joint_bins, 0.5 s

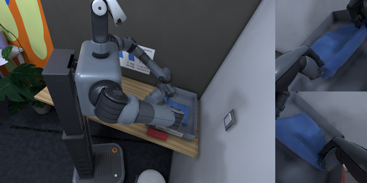R joints 69 12 -106 85 39 -77 132, 489 85 76, -7 3 -100, 91 -40 -7, 1, tips 15 40 122, 24 57 126, 6 58 127, -13 48 121. L joints 41 62 -70 88 74 -29 -5, 592 270 83, -5 5 -100, -77 64 7, 1, tips 19 -35 124, 24 -53 126, 6 -51 126, -13 -48 121. Torso joints 807. Base. Camera 73 -550 954, 21 70 -69, 98 -15 14

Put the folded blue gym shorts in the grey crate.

123 125 127 125 126 131 129 0 128 128 128 128 128 128 128 128 128 128 128 128 125 129 126 128 127 128 127 1 128 128 128 128 128 128 128 128 128 128 128 128 128 128 128 128
